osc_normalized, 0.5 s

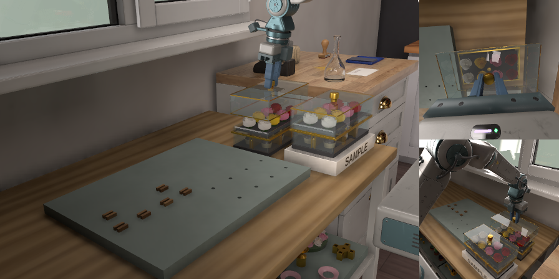R 600 -126 184, 14 1 -99, 1 -100 -1, 23. Base. Camera -43 949 480, 59 -72 -35, -78 -62 -4

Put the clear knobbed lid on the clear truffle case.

[-0.009, -0.002, -0.263, 0.000, 0.000, 0.000, 1.00, 0.000, 0.000, 0.000]
